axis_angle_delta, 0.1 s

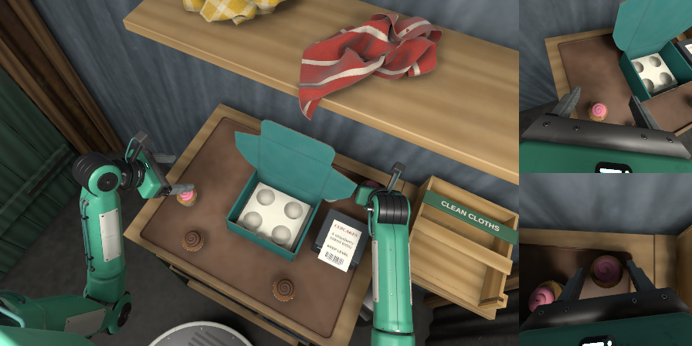R 785 -179 45, 60 20 -77, 31 -95 0, 74. L 508 262 174, 63 -31 -71, -45 -90 0, 87. Base. Camera 266 -96 901, 42 22 -88, 50 -87 1

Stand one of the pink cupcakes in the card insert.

right position: 0.0 0.0 0.0; rotation: 0.01 0.13 -0.99 0.3
left position: 0.0 0.0 0.0
base: 0.0 0.0 0.0
